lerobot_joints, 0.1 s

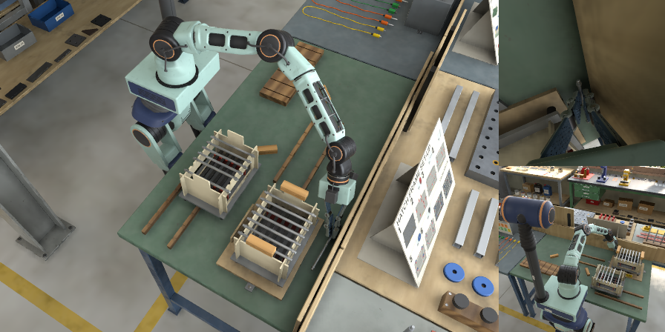R joints -11 73 -38 61 18 37 81, 728 -197 27, 23 -41 -88, 97 2 24, 6. Torso joints 404. Base. Camera 797 -844 1231, -28 50 -82, 87 49 0
{"j1.pos": -10.8, "j2.pos": 73.2, "j3.pos": -37.6, "j4.pos": 61.4, "j5.pos": 18.1, "j6.pos": 36.8, "j7.pos": 81.4, "grip.pos": 5, "t1.pos": 404.4, "forward.pos": 0.0, "left.pos": 0.0, "turn_left.pos": 0.0}

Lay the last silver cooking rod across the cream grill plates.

{"j1.pos": -12.8, "j2.pos": 71.9, "j3.pos": -37.2, "j4.pos": 63.9, "j5.pos": 17.3, "j6.pos": 36.5, "j7.pos": 79.9, "grip.pos": 0, "t1.pos": 404.4, "forward.pos": -0.1, "left.pos": 0.0, "turn_left.pos": 0.0}
